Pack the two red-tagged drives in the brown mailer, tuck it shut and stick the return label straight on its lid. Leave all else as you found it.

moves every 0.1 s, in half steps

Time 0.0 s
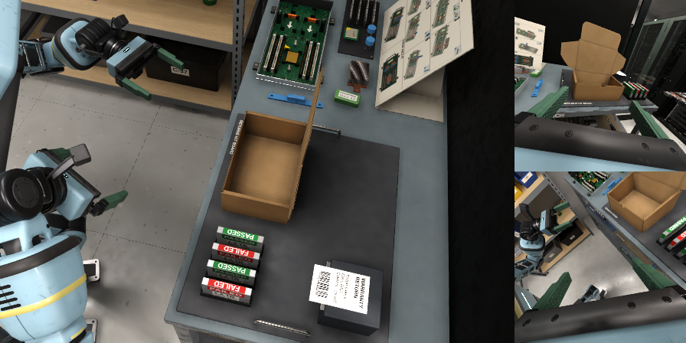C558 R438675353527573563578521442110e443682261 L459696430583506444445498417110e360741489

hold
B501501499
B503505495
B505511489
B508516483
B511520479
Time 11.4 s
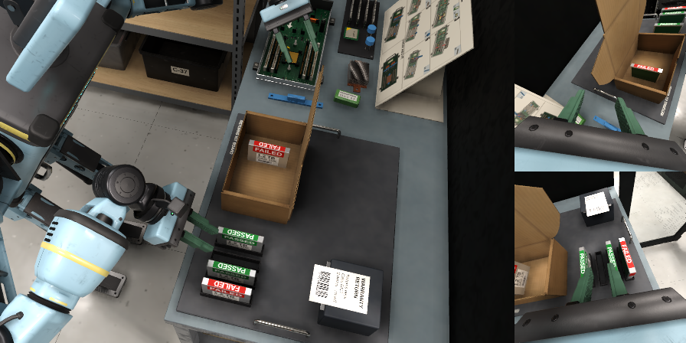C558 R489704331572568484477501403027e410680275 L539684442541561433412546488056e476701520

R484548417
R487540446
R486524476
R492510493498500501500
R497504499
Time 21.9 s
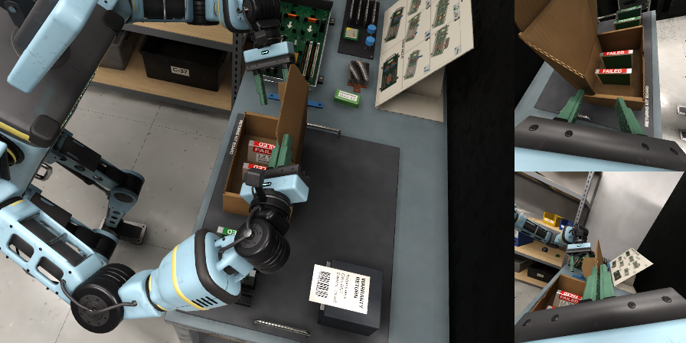C558 R523666369522500597576438482002e444703305 L524703422519562424413547516056e475712515

R491514500491502460500 L483510466500518500500
R491514500492502461500 L493514468500514500500
R491516500492502461500 L497520479500510500500
R494516501492500461500e491514495 L499522494
R496516500490500462500e492512497 L502516499
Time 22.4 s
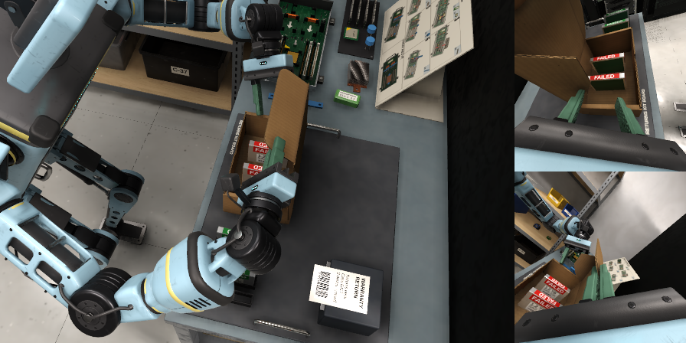C558 R520669370523500597549413488002e442708305 L522706417513561422415547523055e476714511

R496518500490500462500 L502512499501500502500
R497518499492500461500
R497518499492500461500
R500518500490500462500
R500518500490500462500
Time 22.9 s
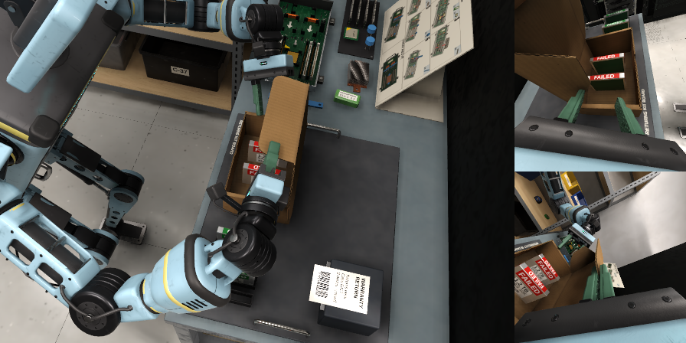C558 R519674370523500597515401496002e440712306 L522706417512561421415547523056e476715511

R502518499490500462500
R502518499490500462500
R504518498490500462500
R504518498492500466500
R504512498494500478500
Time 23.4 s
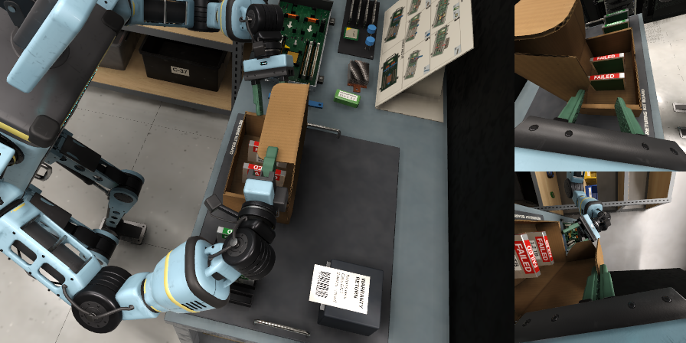C558 R519677370523500597483402504002e440716308 L522706417512561421415547523056e476715511

hold
hold
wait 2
R504494496502498517540
R508488494504496531540
R508486489507496537540
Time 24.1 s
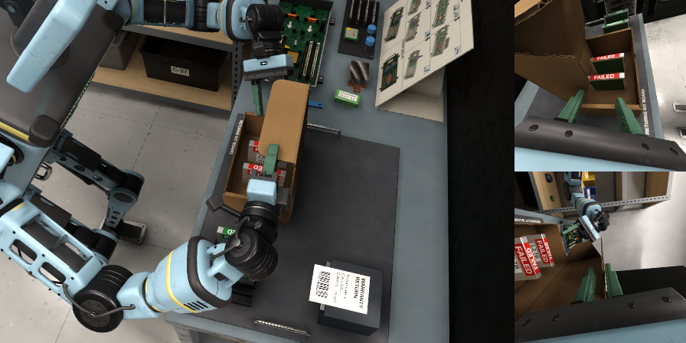C558 R520676370522500598490400502025e441715308 L522706417512561421414547523056e476715511

R505486488507498537540
R502484477507500537529
R500484464507502537500
R502486454504504536500
R506488453501508533500
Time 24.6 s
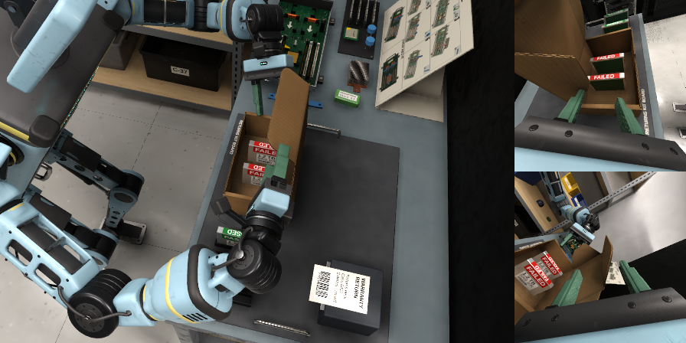C558 R520672362522501598525403495068e440709304 L522706417512561422414546523056e476715511

R510490457497516530500
R516494465493524526500
R521496470489526523500
R521496470489526523500
R519498471489526523500
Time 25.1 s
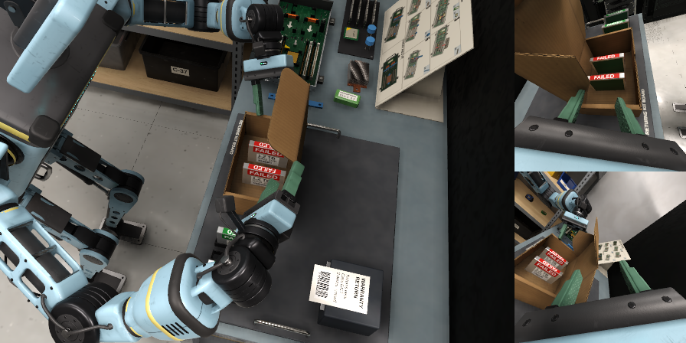C558 R523671353538513592546411493068e436702296 L522706417512561422414546523056e476715511

R519498471489526523500
R522498472489528523500
R524502472489528523500
R528504475489526523500
R531508476489526523500
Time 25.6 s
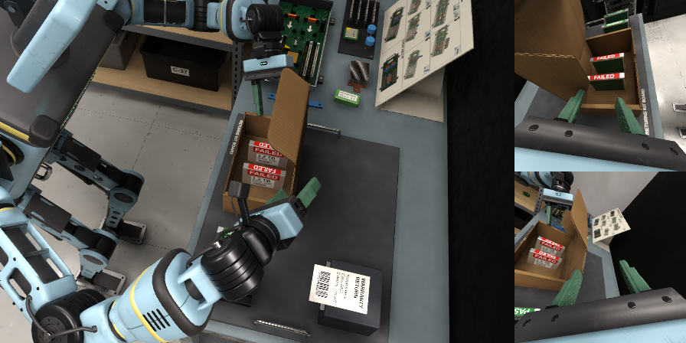C558 R529670345554531578562423488068e435693292 L522706417512561422414546523056e476715511

R535514481489526523500
R541518484486528522500
R546524489486528522500
R543532492489526523500
R536546500489526523500
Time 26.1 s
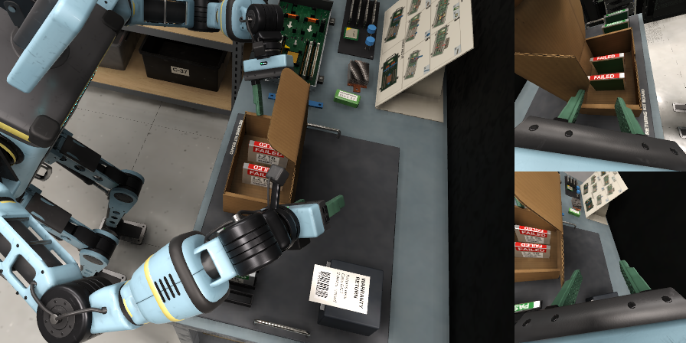C558 R540676340563554557575438477068e440684296 L522706417512561422414546523056e476715511

R524554508488524521500
R497538513493512512500
R472516516497498504500
R454506520498486501500
R447506528498476501500
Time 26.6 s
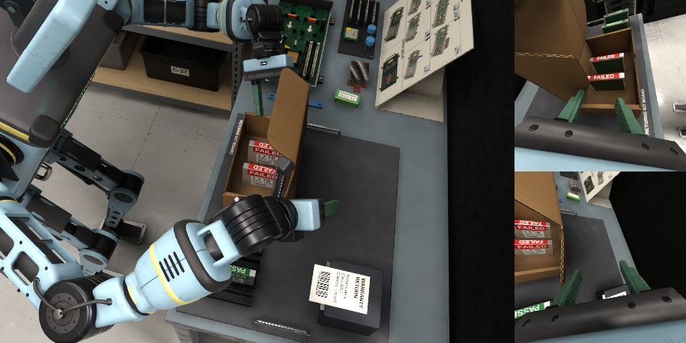C558 R538684344560563549579444476068e439684295 L522706417512561422414546523055e476715511

R451506535498472501500
R460506542500474500500e496506496
R471504550500474500500e508500507
R481504556498472501500
R492502560498472501500
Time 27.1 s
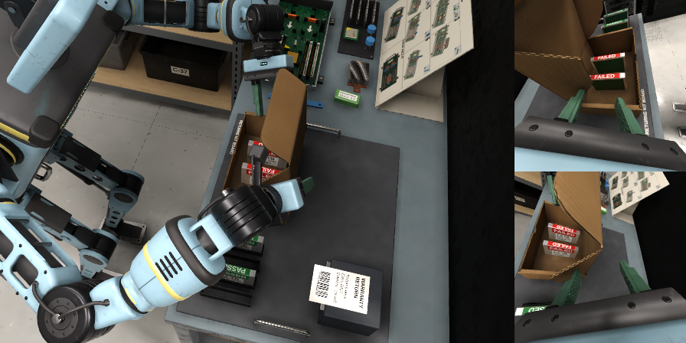C558 R528685356546564562583444497068e440685295 L522706416512561422414546523055e476715511

R498502555499476498500
R489506537497484486500
R476512519496494473500
R470512508495500467500
R472516507495500467500
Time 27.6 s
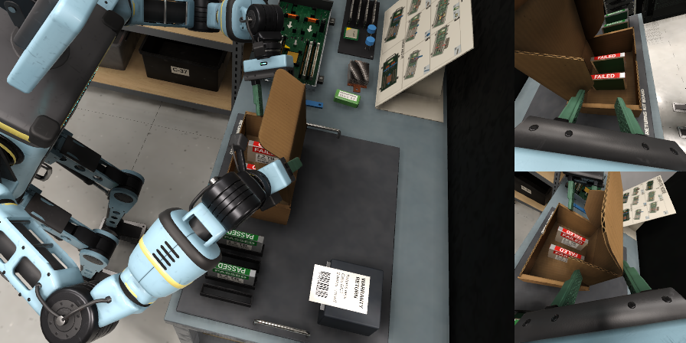C558 R524687364547560565574433510069e438690294 L522706417512561422414546523055e476715511

R474518506493500468500 L503508501502496499500
R473520504493500468500 L503508501502494499500
R473522504493496468500 L503508501502490499500
R477524503490494467500 L504508503502486499500
R479526502489492468500 L504508504502482499500
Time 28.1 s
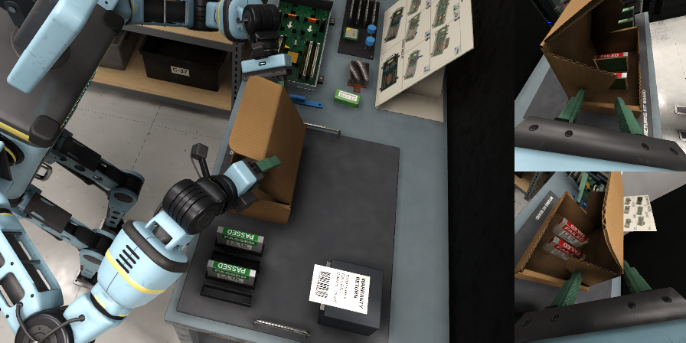C558 R515692366564546561546413517069e427698286 L522706417517561423413546517054e476715512

R480526501488492470500 L502502508501478497500
R489518501493496481500 L492474524506484495500
L480440541513496489500
L473414545518502482500
L469412533522502478500
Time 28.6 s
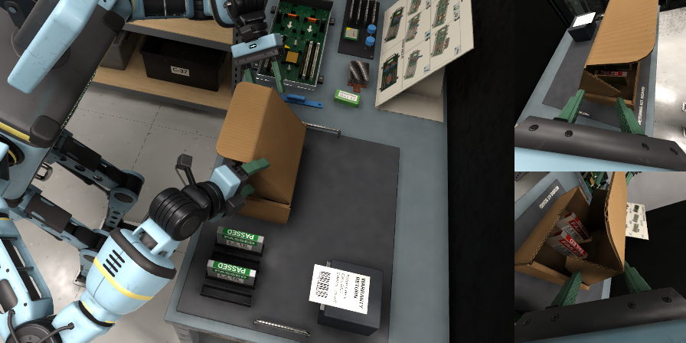C558 R513695366568540561532408524068e422701284 L518695424529565430416552513056e476707517

L470416511524502477500
L471420492524502477500
L474424475526502476500
L474432461525504474500
L477452440523504475500
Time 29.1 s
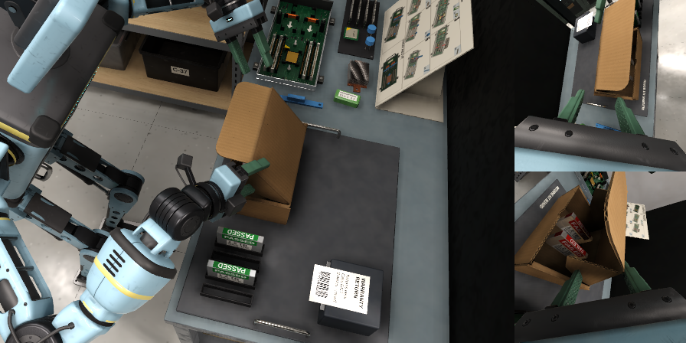C558 R513695366568540561533408524069e422701284 L510674421544571445430566529056e486688507

L480472423524502477500e531426427
L484490412522502478500e523426424
Re499494498 L487500415519502480500e515436430
L491504446512502488500e507460459
hold
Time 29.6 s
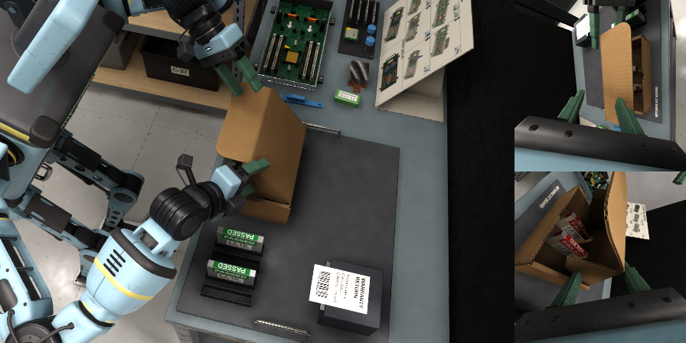C558 R513695366568540561533408524069e422700284 L506671401557571458444571543056e491671489

hold
hold
hold
hold
L499520498
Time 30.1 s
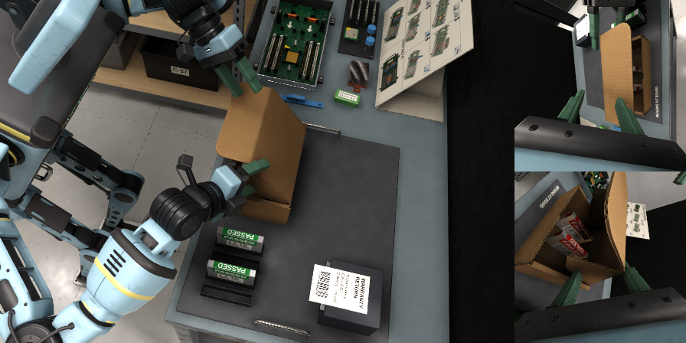C558 R513695366568540561533409524068e422701284 L506671401557570457444571543056e491671489

L500540496
L501548497
L502548499
L508548498500502500500
L514546497
